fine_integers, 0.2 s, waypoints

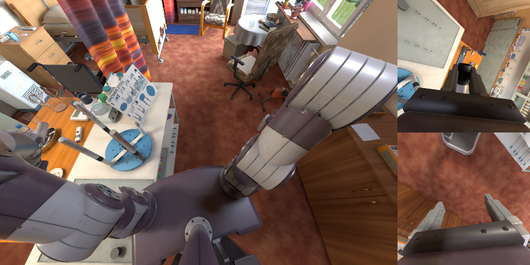R 203 -419 394, -1 0 -100, 85 53 -1, 94. L 221 519 458, -18 65 -74, -1 75 67, 28. Base. Camera 4 -18 925, 48 -14 -87, -27 -96 0
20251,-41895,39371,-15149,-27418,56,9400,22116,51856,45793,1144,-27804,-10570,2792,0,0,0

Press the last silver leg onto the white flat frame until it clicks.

20274,-41869,39364,-15146,-27414,47,9400,27433,48364,45708,88,-28843,-11975,0,3,-2,-2
